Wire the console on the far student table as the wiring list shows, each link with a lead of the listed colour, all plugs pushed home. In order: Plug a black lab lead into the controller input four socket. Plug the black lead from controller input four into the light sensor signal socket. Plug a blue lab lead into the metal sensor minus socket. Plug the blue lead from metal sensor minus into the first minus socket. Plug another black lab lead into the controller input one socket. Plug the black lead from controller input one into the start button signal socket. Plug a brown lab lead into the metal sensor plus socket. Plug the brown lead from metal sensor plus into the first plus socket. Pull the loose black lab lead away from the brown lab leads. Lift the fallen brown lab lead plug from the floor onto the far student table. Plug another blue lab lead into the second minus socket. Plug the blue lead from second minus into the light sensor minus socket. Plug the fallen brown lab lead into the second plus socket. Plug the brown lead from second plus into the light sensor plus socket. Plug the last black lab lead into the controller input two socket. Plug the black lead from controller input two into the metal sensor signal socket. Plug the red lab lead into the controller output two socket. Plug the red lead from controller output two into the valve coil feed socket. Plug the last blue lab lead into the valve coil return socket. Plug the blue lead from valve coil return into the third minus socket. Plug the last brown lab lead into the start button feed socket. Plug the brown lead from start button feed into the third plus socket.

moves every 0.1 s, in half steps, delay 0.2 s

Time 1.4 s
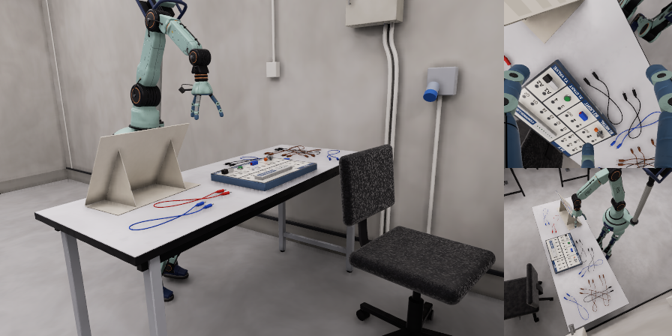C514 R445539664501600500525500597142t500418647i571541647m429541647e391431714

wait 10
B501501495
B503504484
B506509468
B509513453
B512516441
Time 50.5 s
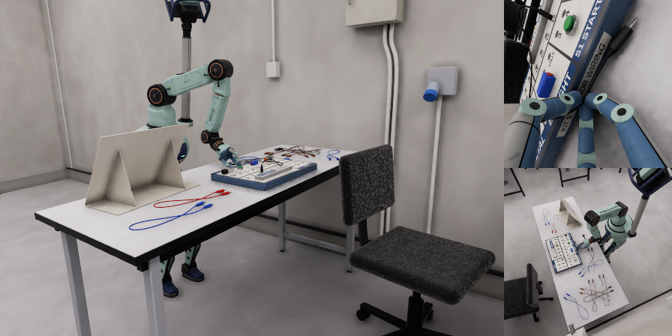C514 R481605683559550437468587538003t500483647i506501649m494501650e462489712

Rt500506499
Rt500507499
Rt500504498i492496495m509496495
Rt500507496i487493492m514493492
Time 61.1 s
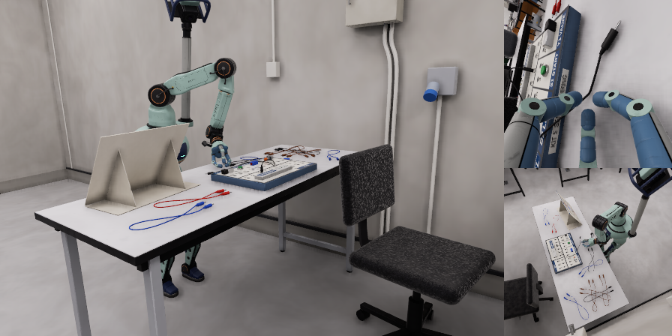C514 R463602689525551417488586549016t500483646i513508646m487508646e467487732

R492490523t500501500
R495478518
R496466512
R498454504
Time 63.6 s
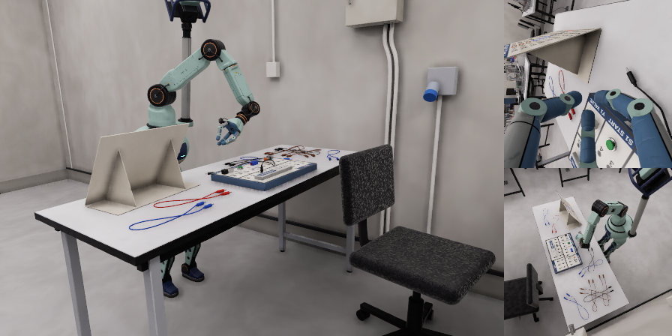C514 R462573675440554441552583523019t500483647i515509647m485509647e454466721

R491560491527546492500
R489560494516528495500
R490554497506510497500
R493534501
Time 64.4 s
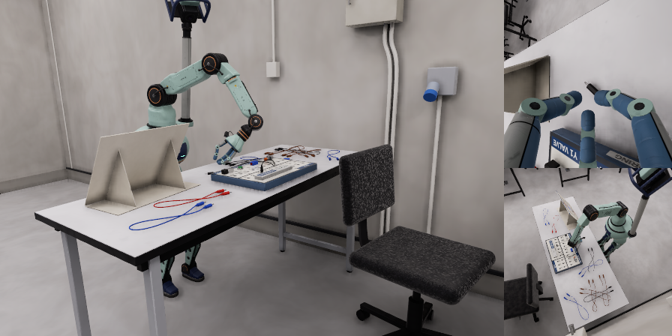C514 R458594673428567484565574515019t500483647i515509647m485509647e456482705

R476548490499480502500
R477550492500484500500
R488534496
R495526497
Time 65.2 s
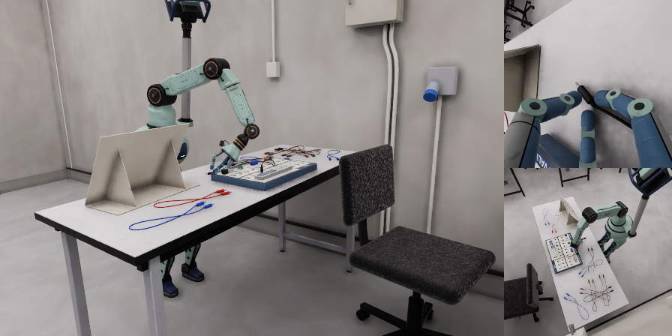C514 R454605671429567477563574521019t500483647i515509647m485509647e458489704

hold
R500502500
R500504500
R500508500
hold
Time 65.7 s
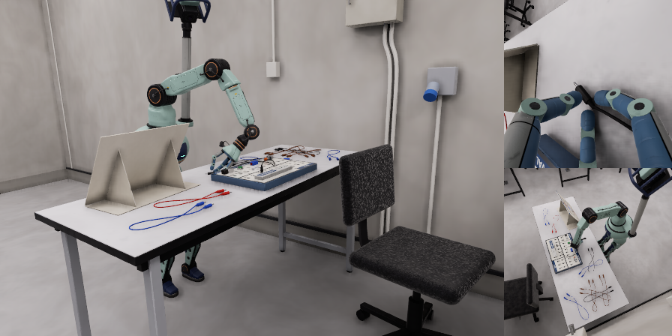C514 R454606671429567476563574521019t500483647i515508647m485508647e458489704

hold
R498504499i500503500m500503501
Ri499504500m500504501
Ri490497499m510497499
Ri483493491m518492490
Rm516493490
Ri489495492m512495491
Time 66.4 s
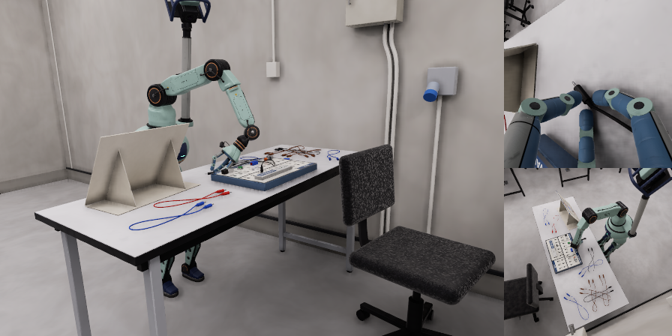C514 R454606671429567476563574521015t500483647i514506646m486506646e459490704

Ri490498495m510500495
Ri491500496
hold
hold
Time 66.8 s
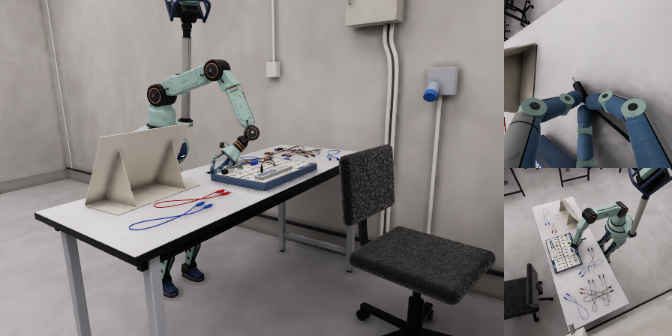C514 R454607671429567477563574521006t500483647i508501643m492500642e459490704

Ri491498495
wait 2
R500496500
R500490500
R500482500
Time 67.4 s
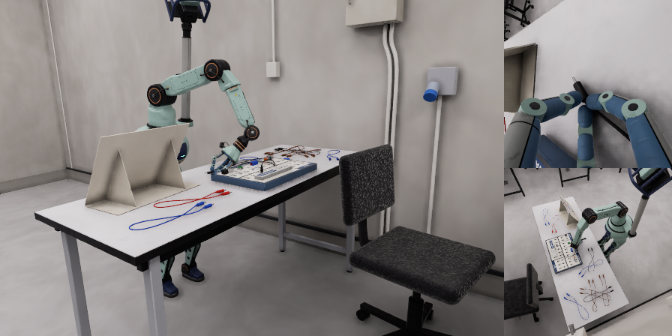C514 R454607671429567476563574521006t500483647i508502643m492501643e459490704

R500472500498502499500
R507454499488508496500
R513436498478516491500
R514430498465524484500
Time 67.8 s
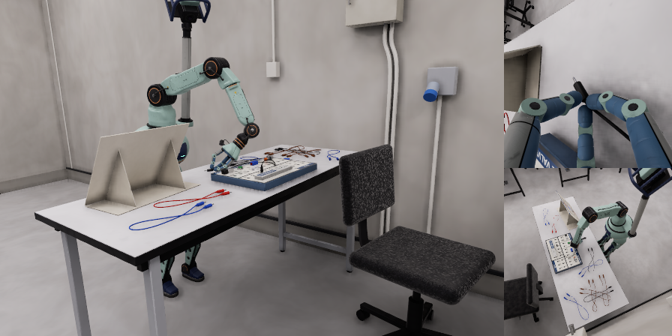C514 R454603671430567476564574521006t500483647i508502643m492501643e458487704

R513434498458530478500
R513436498453534473500
R514438498453536473500
R520442497456536472500
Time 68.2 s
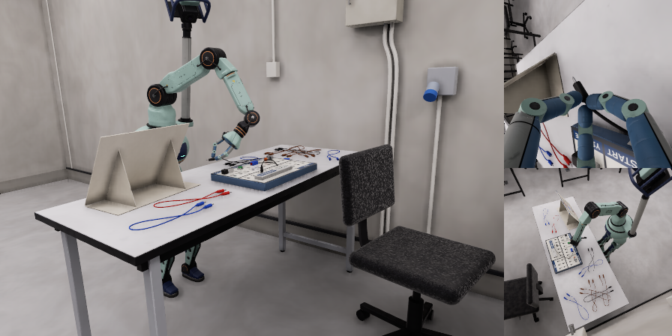C514 R457589670433569472573568492006t500483647i508502643m492501643e454474708

R525446495457534471500
R532450494459534467500
R539456491460534465500
R546466490460536465500
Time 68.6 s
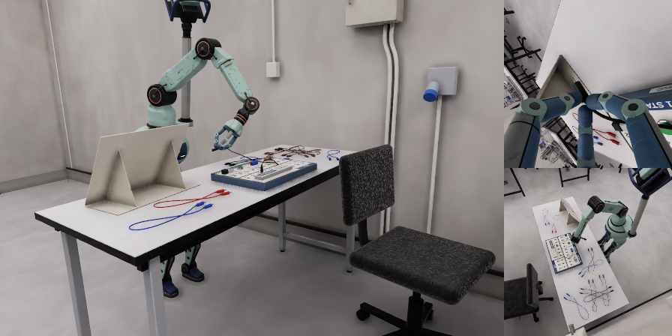C514 R461576669440572464578541452006t500483647i508502643m492501643e448464712

R553474489462536464500
R557482487463536463500
R557490487463536463500
R558496488466538462500
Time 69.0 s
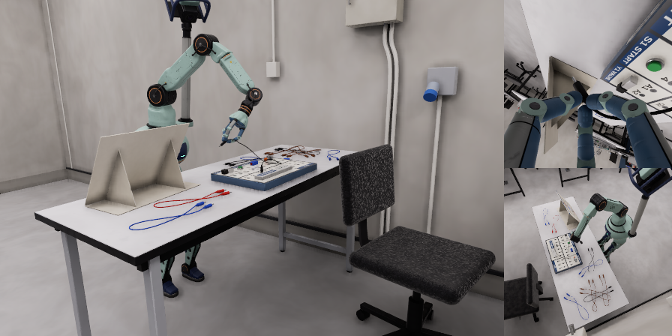C514 R471568667449575457567503425006t500483647i508502643m492501643e446459715

R560500489467538460500
R561500487467538460500
R559502486470536459500
R559504486472538458500
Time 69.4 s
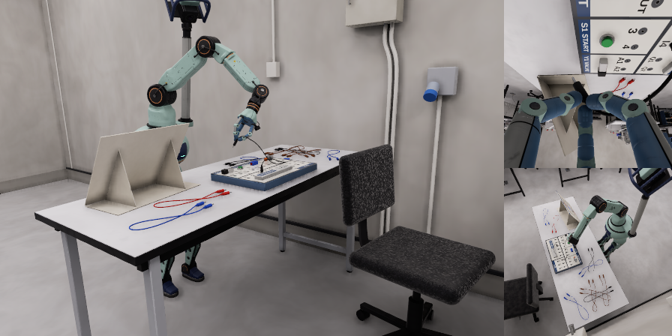C514 R483566664456576452542470414006t500483647i508502643m492501643e449462716

R558508488472540458500
R558518488472540458500
R554530488474538459500
R540550492480528469500
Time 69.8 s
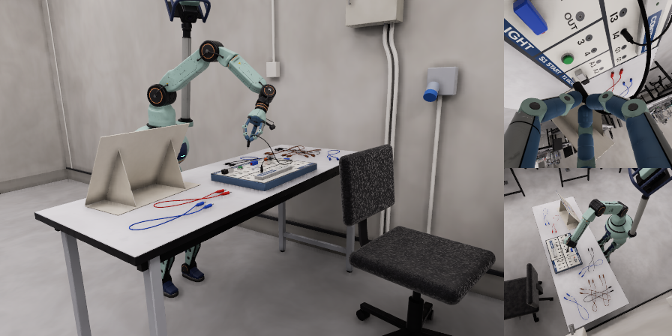C514 R497567661465576446498441419006t500483647i508502643m492501643e453468716

R525568495489516483500
R513570498496508491500
R503556499
R498530499
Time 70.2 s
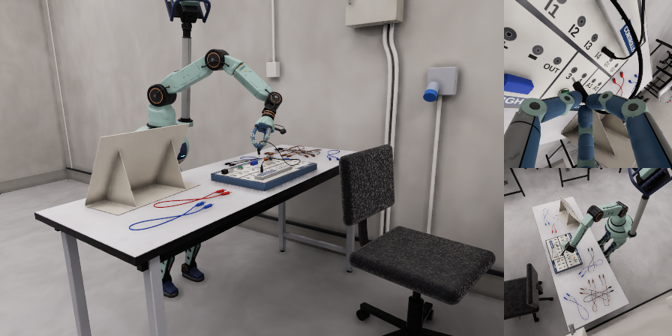C514 R507577659469575442468434432006t500483647i508502643m492501643e460479716

R497510501
hold
R502500501
hold
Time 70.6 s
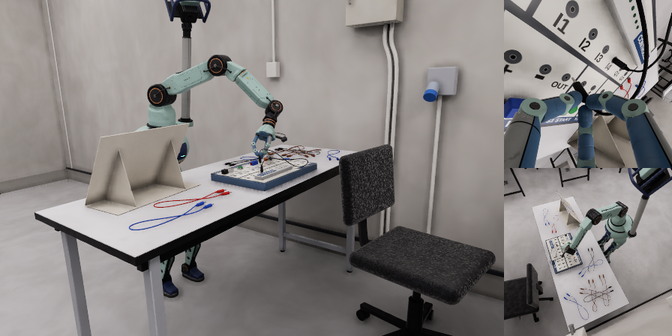C514 R507585659470575442466434433006t500483647i508502643m492501643e461484715

R500500500
hold
R498502499503500506500
R499506497507500513500
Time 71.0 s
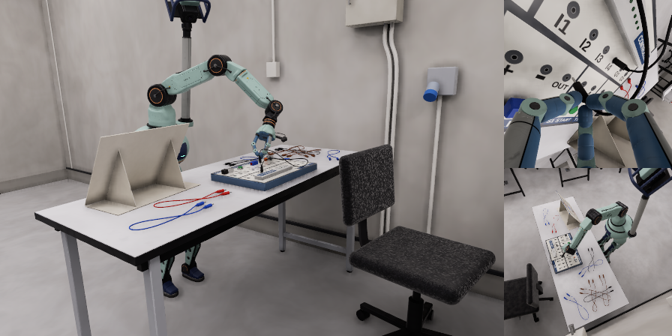C514 R507585659470575442466434433006t500483647i508502643m492501643e461484715

R499508497508500515500
R498510499509500514500
R500508500507500508500
R500506500503500504500
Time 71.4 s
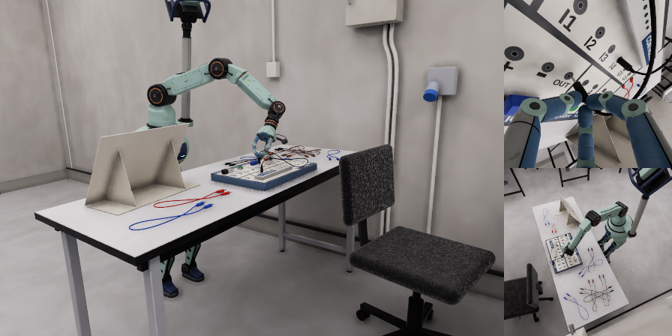C514 R507586658463575445472435429006t500483647i508502643m492500643e463488714

R500506500
R500508500
R500508500
R500506500
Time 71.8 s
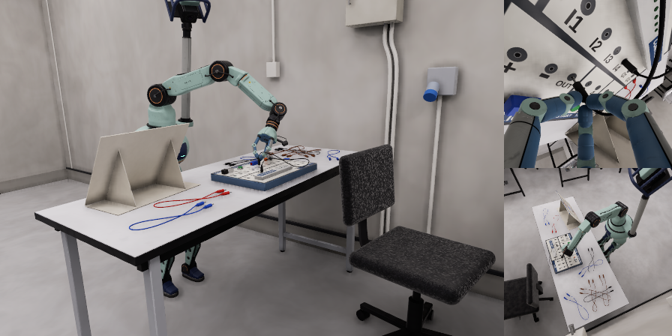C514 R507588658461575447473436428006t500483647i508502643m492500643e463491714

hold
hold
hold
R500506500
R500510500
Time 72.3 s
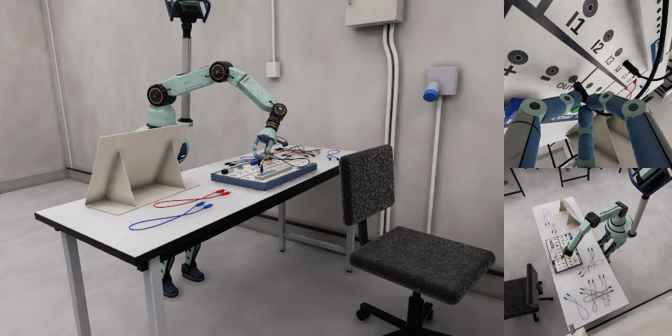C514 R507589658461575447473436428006t500483647i508502643m493501643e464492714

R500514500
R502516501
R502516501
R499518502
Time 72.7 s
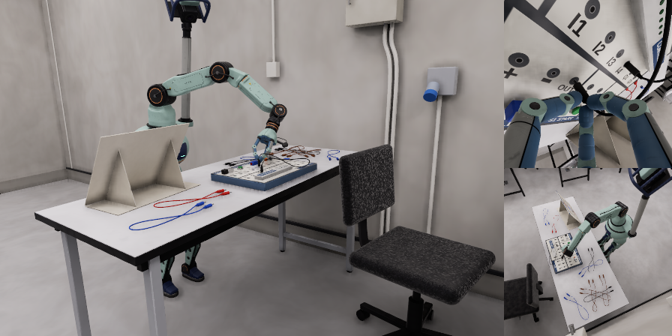C514 R507590659461575447473436428006t500483647i508503643m493502643e464493714

R499520502
R497522501
R498522499i491492494m510496494
Ri491493494m510495495
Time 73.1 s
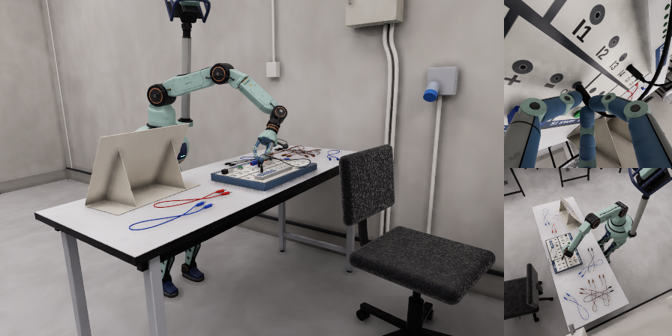C514 R507591659461575447473435429008t500483647i508506643m492504643e465494714

R496520498i491492494
hold
hold
R498520499
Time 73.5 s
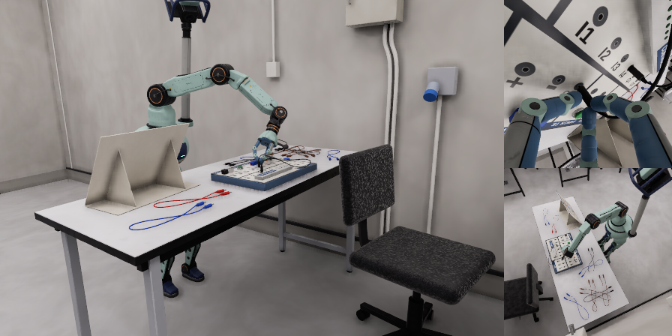C514 R507592659461575446473435429010t500483647i508508644m492507643e465495714

R500522500
R500522500
hold
hold
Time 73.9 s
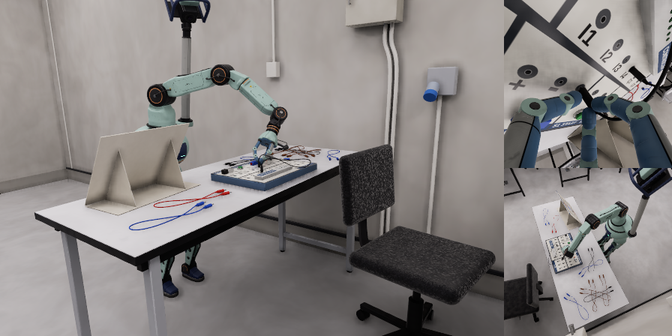C514 R507593660461575446473435429011t500483647i508509644m491507644e465495714

R498512499
hold
R498510499i493494496m509496496
R498502499i498498499m503499499
R498492499t500499500i501500500m499500500
R498488499
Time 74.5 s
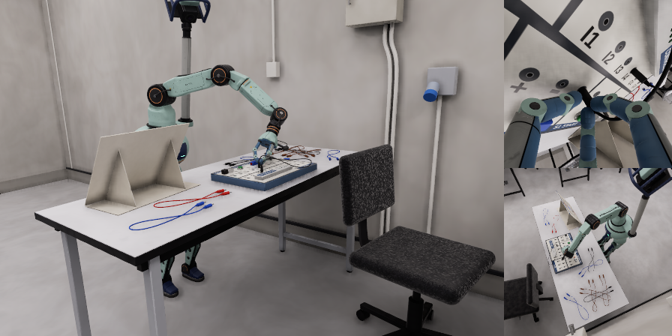C514 R508593660461575447473435429010t500483647i508508643m491505644e465496714

R498488499
R500492500
R502492501m500501500
R503486504i500502501m498502501
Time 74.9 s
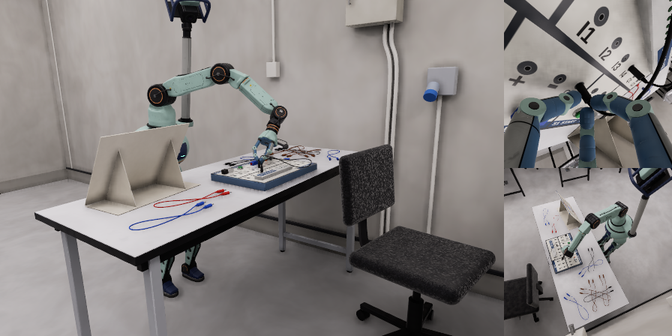C514 R507591660461575447473436428011t500482647i510507644m490505644e464494714

R503480511i503503502m497503502
R508470520t500501500i504503503m496503502
R512460524499498502500i504503503
R509444518499490506500i503501502m498501501
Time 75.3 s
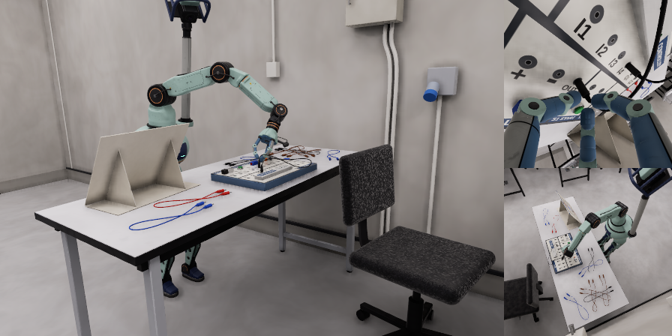C514 R508589661461576447473436428014t500482647i511507645m489506645e464492715

R504432509499478511500i501499500
R502440510500462518500
R502454514499450524500
R506468523499444529500
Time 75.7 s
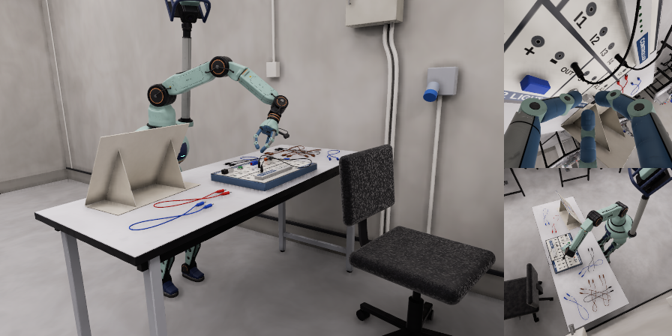C514 R510577664463574443482435427018t500483647i515509647m486508646e463484719

R508478531498444530500
R508484536497444532500
R507488538498446533500
R507492538498446533500
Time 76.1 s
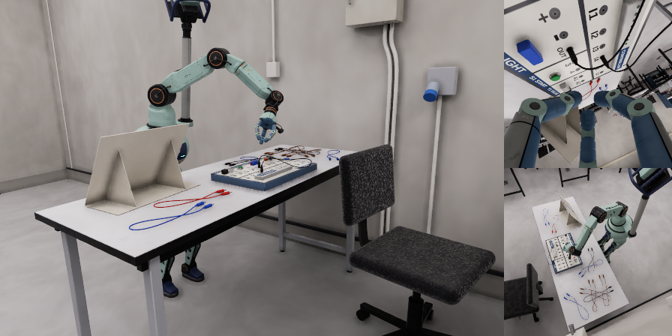C514 R511569669474567430525435429018t500483647i515508647m486508646e460474725

R507496538497448532500
R509498539497448532500
R508500540496446534500
R508500540496446534500
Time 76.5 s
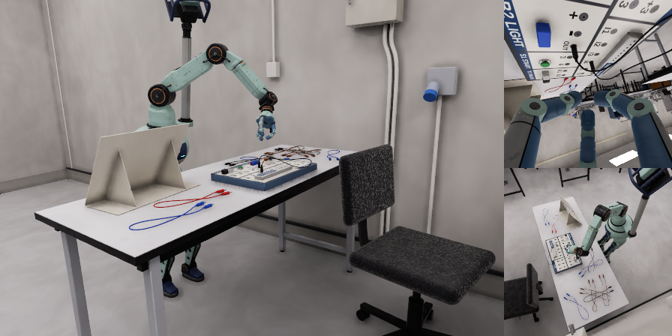C514 R513567676489560421566445449018t500483647i515508647m486508646e458469731

R507500538494448533500
R507500538494448533500
R509500539494448533500
R509502539491448534500
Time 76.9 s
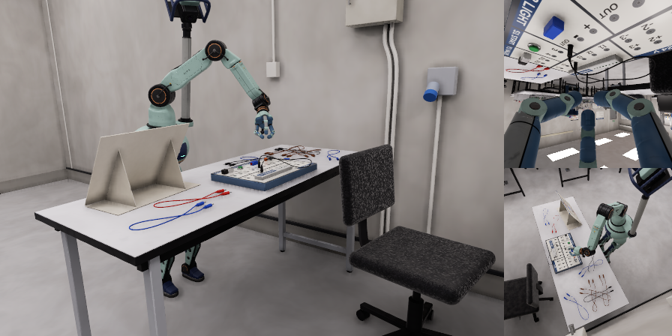C514 R516566685507557418592464483018t500483647i515508647m486508646e456464736

R508502540490448533500
R508500540490448533500
R509500539490448533500
R511500540488446532500
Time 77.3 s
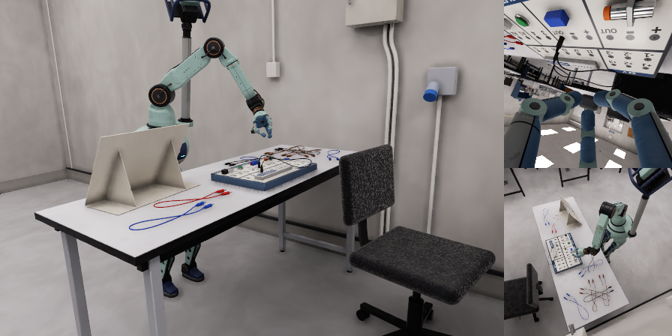C514 R518567694525556421597489523018t500483647i515508647m486508646e453460739

R510500541487446529500
R508500540485448528500
R510500541484446530500
R510502541482446529500
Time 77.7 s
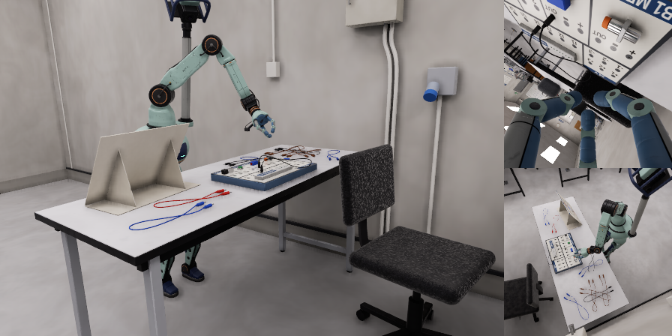C514 R521566703542557429579515559018t500483647i515508647m486508647e451457741

R510502541482446526500
R512502542480446526500
R511504540480448526500
R513508541478446525500
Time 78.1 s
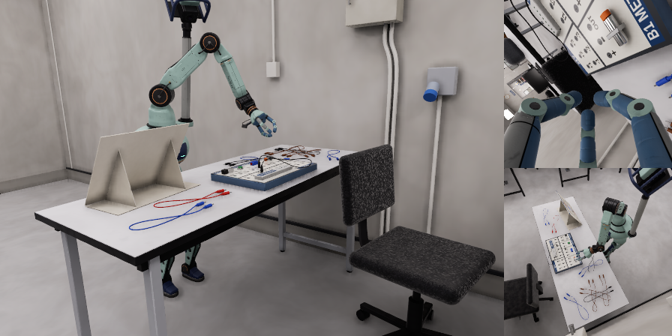C514 R523567711554558439549536579018t500483647i515508647m486508647e448454742

R513512541476446524500
R512520538476446524500
R514526534476446524500
R513532527474448523500
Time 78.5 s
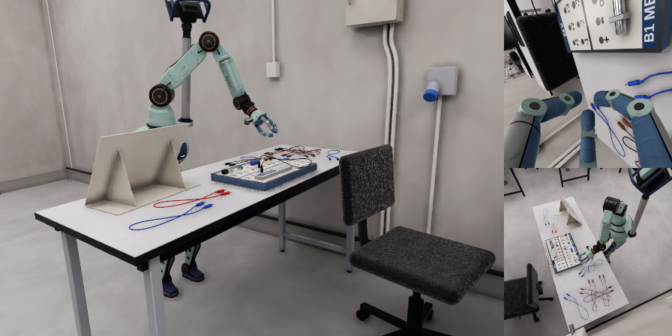C514 R527568722565561455502558581018t500483647i515508647m486508647e447453742

R513538518473448522500
R511544510473448522500
R509548505473448522500
R507548499471448521500
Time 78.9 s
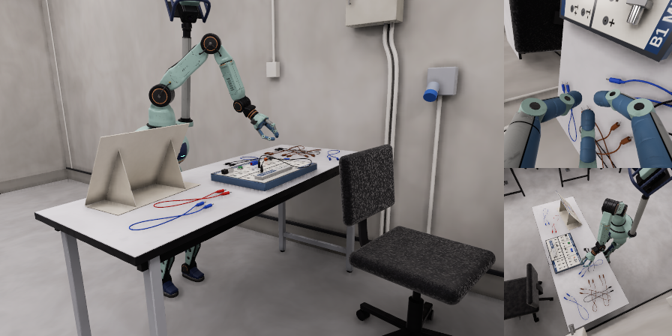C514 R530575728569565469461569561018t500483647i515508647m486508647e450456741

R506546497473452517500
R504528497484470510500
hold
R500500500500498500500
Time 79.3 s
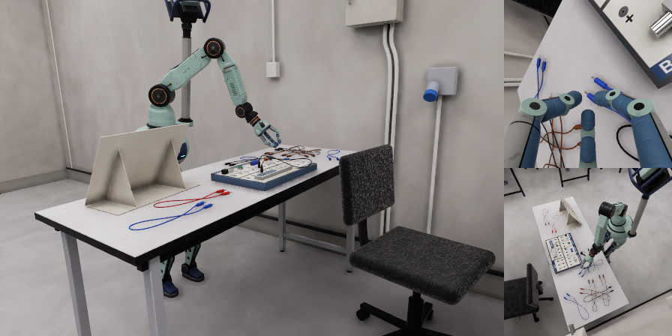C514 R532586729568571480434571525018t500483647i515508647m486508647e455462737

R500500500
hold
R500504500
R504526500499498502500
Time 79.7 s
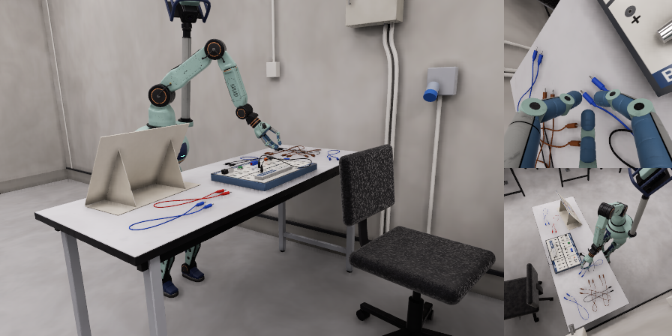C514 R532587728568571481432570520018t500483647i515508647m486508647e455463736

R507546499
R505534498
R501512498
hold
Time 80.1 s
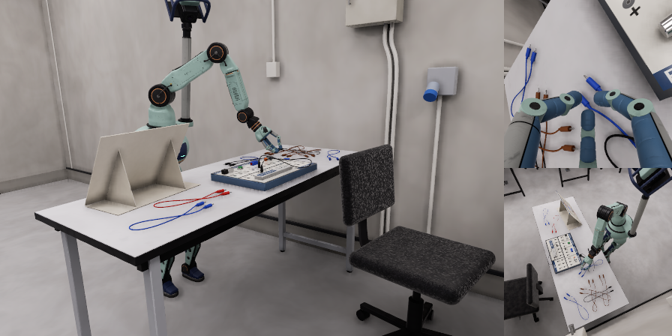C514 R533592728567572482431570519018t500483647i515508647m486508647e458467736

hold
R500500504497512494500
R498500508495522488500
R498500508496516491500
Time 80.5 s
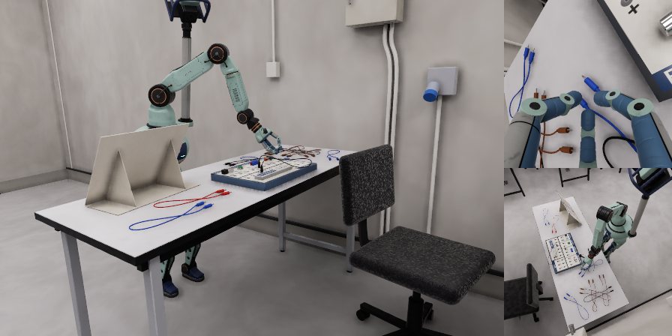C514 R533594728568571481432570520018t500483647i515508647m486508647e459469736

R499500502
hold
hold
R520526492
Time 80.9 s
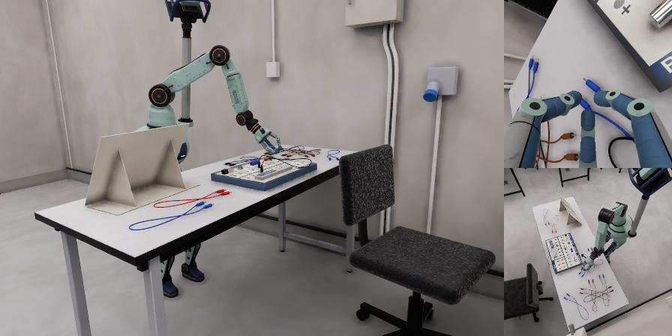C514 R533594729569567473437574524018t500483647i515508647m486508647e460470740

R537550486501500498500
R532552485
R517538493
R505526498
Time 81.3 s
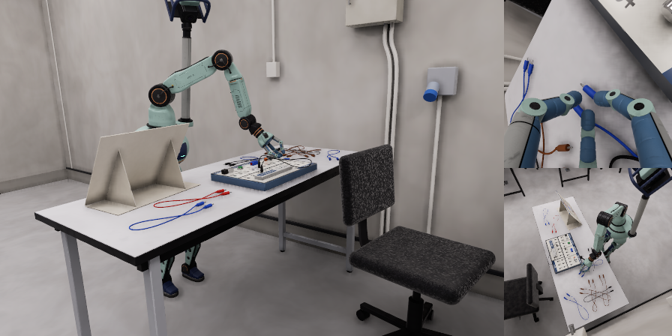C514 R538600727569567473438574524018t500483647i515508647m486508647e463476739

R500518500
R500510500
hold
Ri501503501m499503501
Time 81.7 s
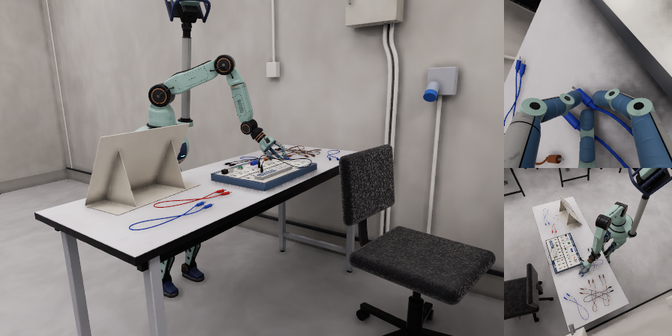C514 R539605726570567473438575524016t500483647i514506646m486506646e466482738

Rm499504501
Ri489496498m511496498
Ri482492489m518492489
Ri484492490m516492490
Ri488495491m512495491
Ri490499495m510500495
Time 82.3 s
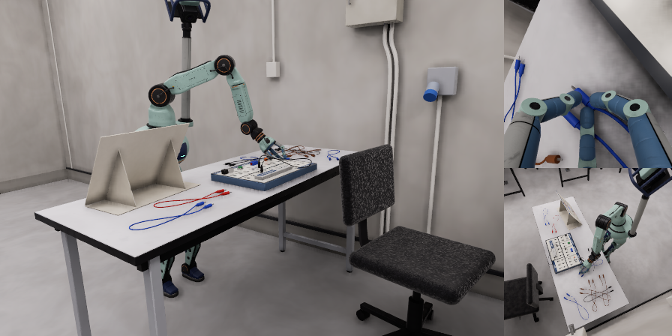C514 R539606726569567473438574524008t500483647i509504645m491503645e466483738

Ri490501496
Rm509501496
hold
Ri491499495
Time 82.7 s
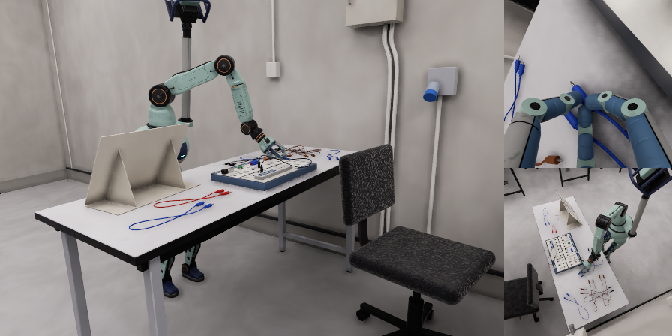C514 R539606726570567473438575524006t500483647i508501642m493500642e466483738

hold
hold
R500496500
R500492500
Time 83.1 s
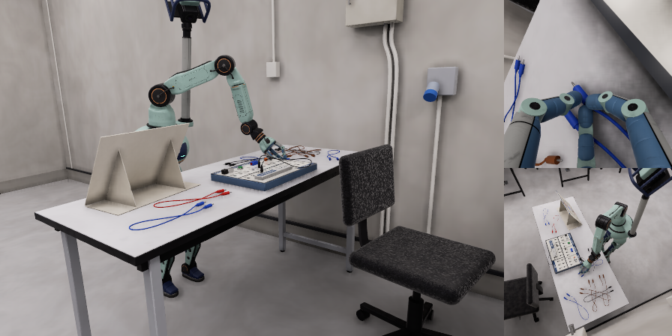C514 R539606726570567473438575524006t500483647i508501643m492501642e466483738

R500484500
R500474500500502500500
R498458495496510500500
R498444490492518498500
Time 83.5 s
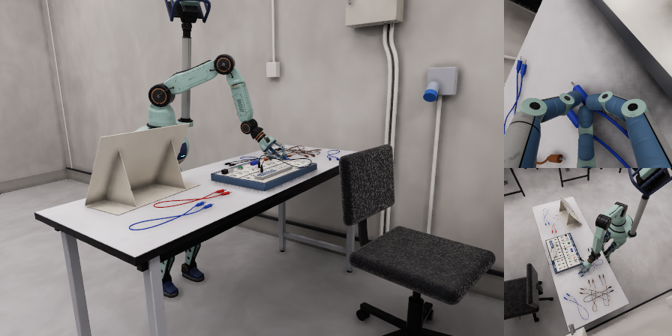C514 R539604726570567473438575524006t500483647i508501643m492501642e466481738

R500442491489528499500
R502446492488536501500
R502450492490542502500
R500450491492544503500
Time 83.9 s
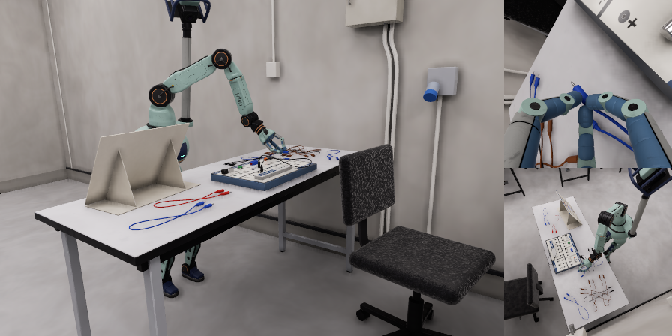C514 R539595725567565464441576527006t500483647i508501643m492501642e462474742

R501450489498546504500
R502450488506550505500
R500452482512552507500
R500452478520552508500
